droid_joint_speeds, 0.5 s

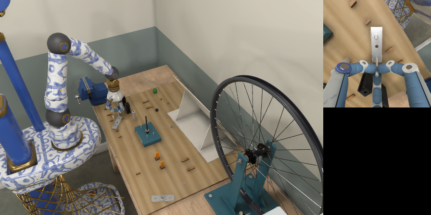R joints -36 15 -18 131 5 37 -96, 362 103 80, -4 -4 -100, -35 93 -2, 3, tips 0 -9 133, 7 5 133, -9 5 133. Torso joints 580. Base. Camera 127 -1099 1140, 29 69 -66, 90 -42 -4

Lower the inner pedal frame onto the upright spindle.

[0.00, 0.00, 0.00, 0.00, 0.00, 0.00, 0.00, 1.00, 0.000, 0.022, -0.012, -0.014, -0.007, -0.017, 0.026, -0.013, -0.017, 0.000, 0.000, 0.000, 0.000]
